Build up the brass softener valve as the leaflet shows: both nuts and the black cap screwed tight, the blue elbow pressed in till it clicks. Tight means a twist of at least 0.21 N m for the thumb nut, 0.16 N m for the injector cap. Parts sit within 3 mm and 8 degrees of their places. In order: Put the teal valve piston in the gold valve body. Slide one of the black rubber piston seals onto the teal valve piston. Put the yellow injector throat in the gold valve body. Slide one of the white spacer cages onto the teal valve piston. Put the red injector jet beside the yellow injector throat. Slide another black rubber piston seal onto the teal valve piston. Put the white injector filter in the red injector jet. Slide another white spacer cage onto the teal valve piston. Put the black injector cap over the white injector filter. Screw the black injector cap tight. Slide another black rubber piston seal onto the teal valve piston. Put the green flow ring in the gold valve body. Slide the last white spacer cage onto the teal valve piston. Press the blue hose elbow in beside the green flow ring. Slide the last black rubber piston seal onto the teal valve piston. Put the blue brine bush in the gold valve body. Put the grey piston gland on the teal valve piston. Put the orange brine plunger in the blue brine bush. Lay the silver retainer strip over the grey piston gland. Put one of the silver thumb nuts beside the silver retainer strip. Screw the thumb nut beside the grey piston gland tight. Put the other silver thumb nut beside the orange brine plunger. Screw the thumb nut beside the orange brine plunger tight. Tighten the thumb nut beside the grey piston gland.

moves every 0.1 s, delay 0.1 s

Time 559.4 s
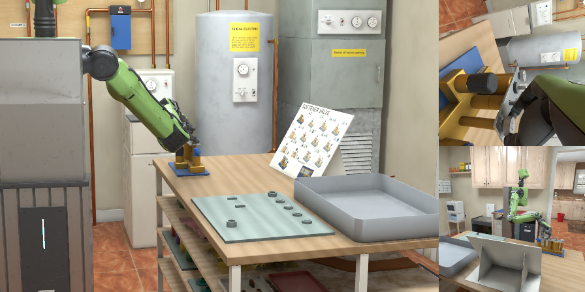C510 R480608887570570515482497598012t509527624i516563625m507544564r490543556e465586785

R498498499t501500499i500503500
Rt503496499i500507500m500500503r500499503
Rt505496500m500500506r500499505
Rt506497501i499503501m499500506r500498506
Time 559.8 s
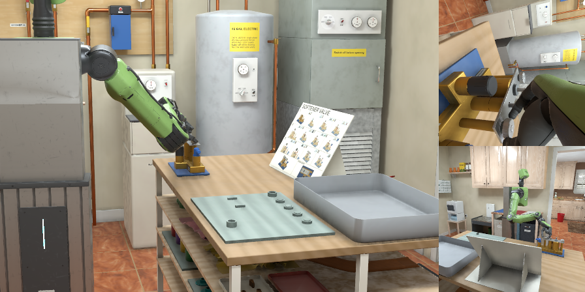C510 R479607886570570515482497598020t511522623i516570625m507544567r490541559e465586785

Rt504500501m499500506r500499506
Rm500500504r500500505
Ri500500499
Rt500501500i500500499m500500502
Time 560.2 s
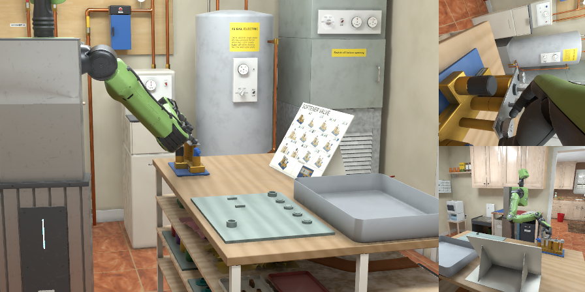C510 R479607886570570515482497598020t515522624i515571625m507544573r490541566e465586785

hold
R499500498502492495500
R499502496504479487500
R499503493506471483500
R500503493508468484500
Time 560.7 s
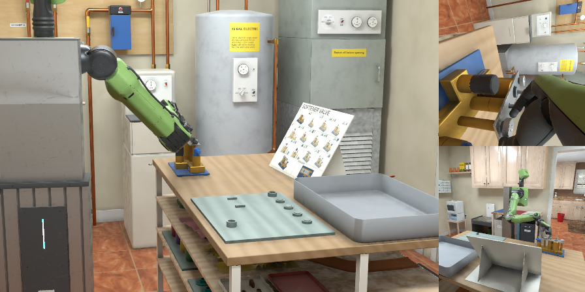C510 R479608886574560531463497593020t515522624i515571625m506543574r490541566e472583776

R501503494508467487500
R502503495507467491500i500501500
R501501497505475495500t500504500i500497500
R500500498502488498500
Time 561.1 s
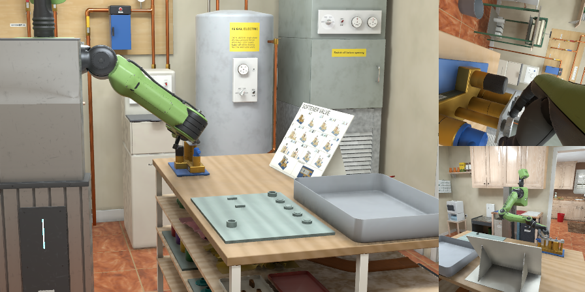C510 R479608885559543569425497566020t515522624i515572625m506543574r490541566e484569767

R500500499t500504500
Rt500499500i500497500
hold
Ri500497501
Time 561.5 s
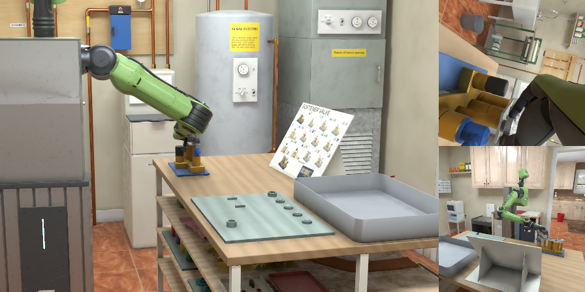C510 R479608885555542572421497562016t515524624i515567625m506543574r490541566e485568767

Ri500497500
Ri500496500
Ri500495500
Rt501505499i501495499
Rt502520495i503482494m500500498r500500498
Rt504535487i506468484m500500497r500500497
Rt505542480i508460476m500500497
